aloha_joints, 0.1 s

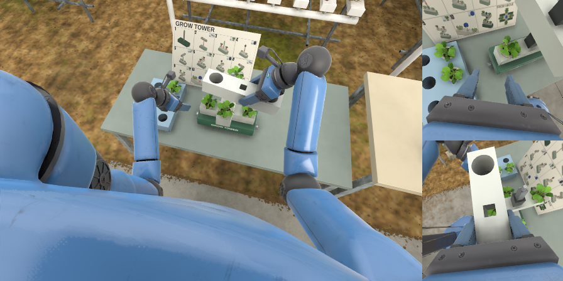R joints -18 30 100 39 -111 128, 536 67 351, 0 62 -79, 100 0 0, 62. L joints 26 3 107 27 -85 134, 531 321 184, 54 -24 -80, -40 -91 0, 58. Torso joints 706. Base. Camera 89 22 891, 41 16 -90, 36 -93 0
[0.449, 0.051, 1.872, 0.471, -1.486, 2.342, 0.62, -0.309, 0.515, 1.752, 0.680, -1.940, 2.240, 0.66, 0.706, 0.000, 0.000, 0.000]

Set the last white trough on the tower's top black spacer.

[0.450, 0.050, 1.874, 0.472, -1.487, 2.342, 0.62, -0.389, 0.610, 1.653, 0.636, -1.967, 2.217, 0.56, 0.706, 0.000, 0.000, 0.000]
